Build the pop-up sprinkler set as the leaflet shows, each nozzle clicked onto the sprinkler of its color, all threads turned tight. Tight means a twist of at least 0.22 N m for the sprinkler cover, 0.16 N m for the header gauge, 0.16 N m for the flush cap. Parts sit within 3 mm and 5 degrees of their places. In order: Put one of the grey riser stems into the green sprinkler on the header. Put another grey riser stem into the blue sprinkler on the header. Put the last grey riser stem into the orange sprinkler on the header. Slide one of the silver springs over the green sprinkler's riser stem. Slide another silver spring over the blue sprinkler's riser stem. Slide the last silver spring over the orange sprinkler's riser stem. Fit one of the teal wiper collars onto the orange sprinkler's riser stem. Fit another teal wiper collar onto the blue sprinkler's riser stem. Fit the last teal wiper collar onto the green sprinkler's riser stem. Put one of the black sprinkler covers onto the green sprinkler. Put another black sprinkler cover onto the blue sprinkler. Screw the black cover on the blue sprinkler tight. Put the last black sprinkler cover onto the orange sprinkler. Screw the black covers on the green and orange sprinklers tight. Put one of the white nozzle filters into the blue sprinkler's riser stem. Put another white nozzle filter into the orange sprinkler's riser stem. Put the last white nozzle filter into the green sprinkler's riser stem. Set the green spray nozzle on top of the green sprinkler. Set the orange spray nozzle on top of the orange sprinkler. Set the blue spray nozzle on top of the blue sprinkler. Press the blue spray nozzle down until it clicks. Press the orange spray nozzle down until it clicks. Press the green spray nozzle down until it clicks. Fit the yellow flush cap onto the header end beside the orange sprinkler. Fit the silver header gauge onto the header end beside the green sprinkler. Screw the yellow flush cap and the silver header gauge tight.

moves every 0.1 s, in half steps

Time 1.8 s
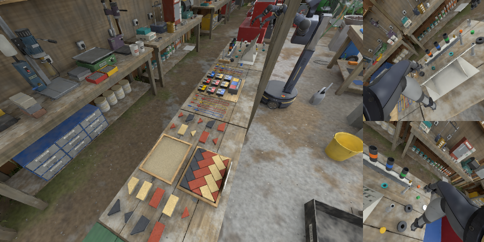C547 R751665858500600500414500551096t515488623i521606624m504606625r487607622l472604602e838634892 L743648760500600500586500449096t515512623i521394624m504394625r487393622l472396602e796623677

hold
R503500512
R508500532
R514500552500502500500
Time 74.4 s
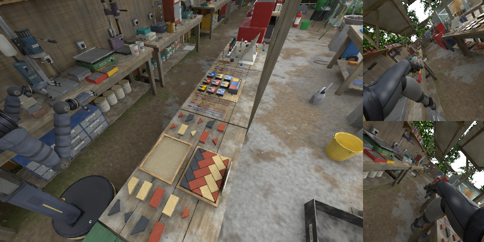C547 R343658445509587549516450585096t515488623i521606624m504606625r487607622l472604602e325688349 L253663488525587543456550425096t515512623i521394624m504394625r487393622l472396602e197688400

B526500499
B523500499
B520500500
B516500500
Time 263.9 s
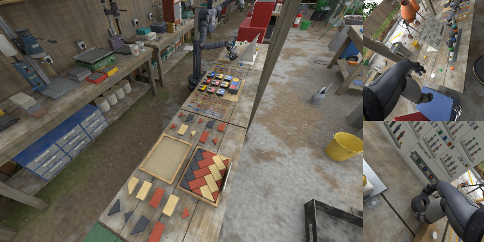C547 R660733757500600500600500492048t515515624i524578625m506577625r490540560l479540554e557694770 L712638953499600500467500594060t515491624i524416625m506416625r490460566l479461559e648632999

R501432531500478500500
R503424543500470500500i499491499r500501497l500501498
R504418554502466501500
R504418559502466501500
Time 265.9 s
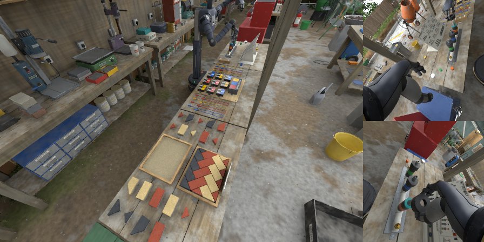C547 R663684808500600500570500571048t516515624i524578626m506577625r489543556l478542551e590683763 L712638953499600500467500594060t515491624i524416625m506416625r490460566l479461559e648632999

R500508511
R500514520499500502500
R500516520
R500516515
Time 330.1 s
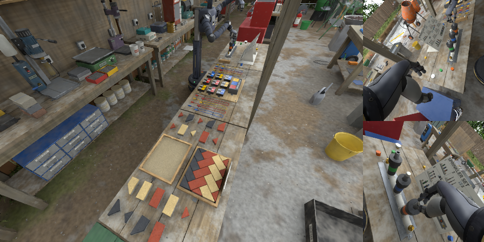C547 R663691812500600501597499523008t515534625i525557626m506557625r490543556l478541551e583667752 L711638953500600499467501594060t515490624i524416625m506416625r490460566l478461559e647632999

Rt500498500i500502500m499502500
Rt500497500i500503500m500504500
Rt500496500i500504500m500505500
Rt500494500i499508499m500507500r500498503l500499501
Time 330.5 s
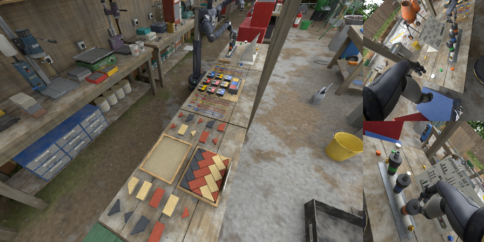C547 R663691812500600501597499523015t515531625i525560626m506561625r490543556l478541551e583667752 L711638953500600499467501594060t515490624i524416625m506416625r490460566l478461559e647632999

Rt500497500i499506499m500504500r500499503l501498505
Rr500498507l500499504
Ri500501500m501501500r500500504
Rr500500504l500500502
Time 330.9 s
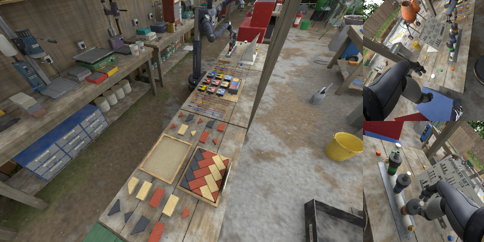C547 R663691812500600501597499523023t515528625i524566625m506565625r490541562l478540555e583667752 L711638953500600499467501594060t515490624i524416625m506416625r490460566l478461559e647632999

Rr500500502
R500496500i500499500r500500502l501500502
R498482499r500500502l501500502
R497468497t500497500i500502500m500503500
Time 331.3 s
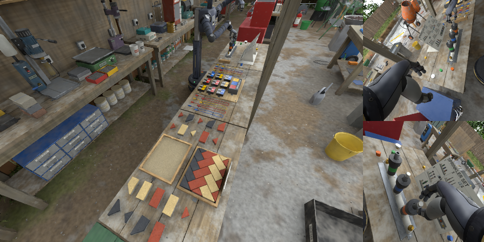C547 R663689812501600501597499523023t515528625i524565626m507566625r490541565l478540558e584666752 L711638953500600499467501594060t515490624i524416625m506416625r490460566l478461559e647632999

R488472483i500503500r500499501
R476482465r500499501l500499501
R461502445500498500500
R450518431e393462480
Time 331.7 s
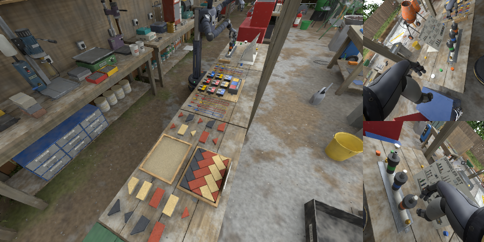C547 R658686805500600501597499524029t515525625i524568626m507569625r490540566l478539559e575661749 L712638953500600499467501594060t515490624i524416625m506416625r490460566l478461559e647632999

R444530424500498500500
R444534424
R447540428500498500500
R449544429499496502500
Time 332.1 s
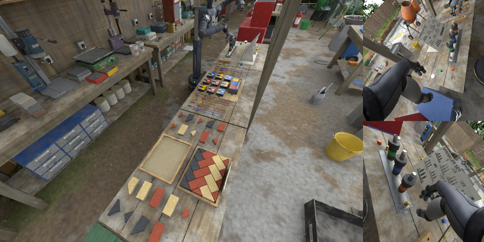C547 R646693789501600501597499525029t515525625i524568626m507569625r490540566l478539559e550650748 L711638953500600499467501594060t515490624i524416625m506416625r490460566l478461559e647632999

R451548429
R452552432500498500500
R453558435498498499500
R454560436
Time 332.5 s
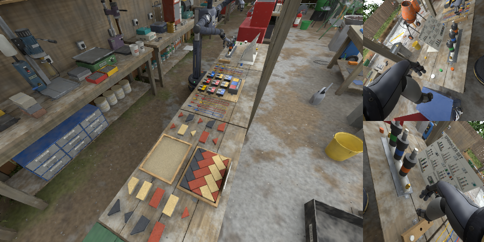C547 R635705774500600500596500527029t515525625i524568626m507569625r490540566l478539559e536638751 L711638953500600499467501594060t515490624i524416625m506416625r490460566l478461559e647632999

R455560438500498500500
R456558441
R462552448499498502500
R468544455497498501500
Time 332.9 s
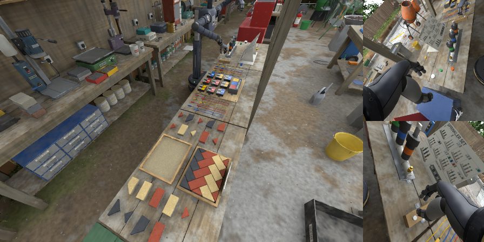C547 R626717761500600500596500528029t515525625i524568626m507569625r490540566l478539559e533633752 L711638953500600499467501594060t515490624i524416625m506416625r490460566l478461559e647632999

R473536462498498499500
R480528471
R487516485
hold
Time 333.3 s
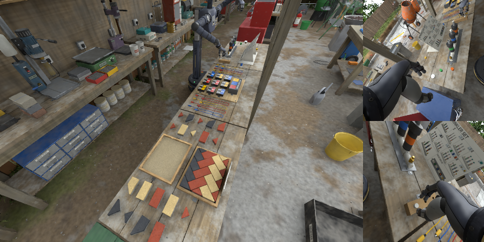C547 R621724755501600500596500529029t515525625i524568626m507569625r490540566l478539559e532633752 L711638953500600499467501594060t515490624i524416625m506416625r490460566l478461559e647632999

hold
hold
hold
R503508499
R504518500
